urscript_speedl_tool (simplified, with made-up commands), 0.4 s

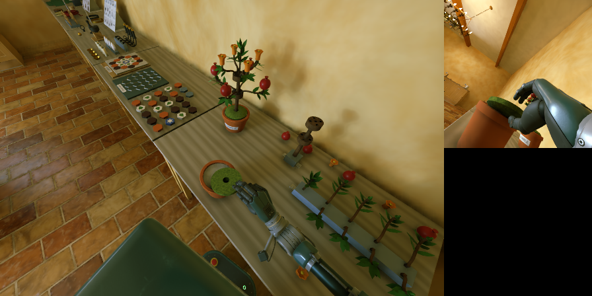R 58 558 234, -64 33 69, -22 -94 24, 36, tips 15 21 124, 24 72 125, 6 72 126, -10 40 66, -21 39 60. Base. Camera 1514, 0 79 61, 100 0 0

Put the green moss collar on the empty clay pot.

speedl(in_tool([0.001, -0.002, 0.027, -0.02, 0.02, -0.02]), a=5)
rq_move(159)
set_thumb([0.000, 0.000, 0.000])
set_index([0.000, 0.000, 0.000])
set_middle([0.000, 0.000, 0.000])
set_ring([0.000, 0.000, 0.000])
set_little([0.000, 0.000, 0.000])
set_base([0.000, 0.000, 0.000])
